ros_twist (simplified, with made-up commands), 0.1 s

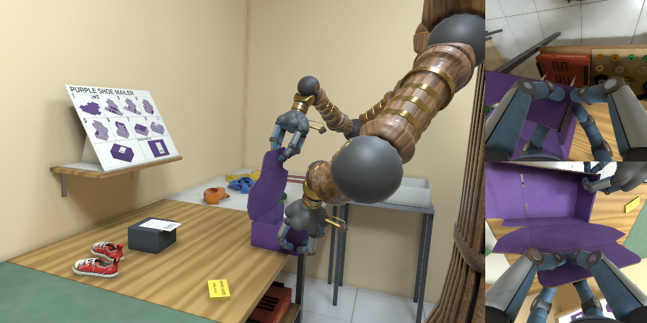R 569 -66 286, 25 33 -91, 66 63 41, 3, tips 0 -11 177, 10 0 178, -1 11 178, -10 1 178. L 449 105 35, 28 -36 -89, -58 68 -45, 27, tips 0 23 169, 21 4 170, 3 -23 171, -24 5 171. Base. Camera 206 1184 471, 37 -91 -16, -92 -38 3

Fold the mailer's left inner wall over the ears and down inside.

right_twist: {linear: {x: 0.000, y: 0.000, z: 0.000}, angular: {x: 0.00, y: 0.00, z: 0.00}}
right_gripper: {position: 0.000}
right_thumb: {thumb_x: 0.000, thumb_y: 0.000, thumb_z: 0.000}
right_index: {index_x: -0.010, index_y: 0.001, index_z: -0.010}
right_middle: {middle_x: 0.000, middle_y: 0.000, middle_z: 0.000}
right_ring: {ring_x: 0.000, ring_y: 0.000, ring_z: 0.000}
left_twist: {linear: {x: 0.005, y: -0.002, z: 0.002}, angular: {x: -0.16, y: -0.04, z: 0.00}}
left_gripper: {position: 0.012}
left_thumb: {thumb_x: 0.000, thumb_y: 0.000, thumb_z: 0.000}
left_index: {index_x: 0.000, index_y: 0.000, index_z: 0.000}
left_middle: {middle_x: 0.000, middle_y: 0.000, middle_z: 0.000}
left_ring: {ring_x: 0.000, ring_y: 0.000, ring_z: 0.000}
cmd_vel: {linear: {x: 0.000, y: 0.000}, angular: {z: 0.00}}
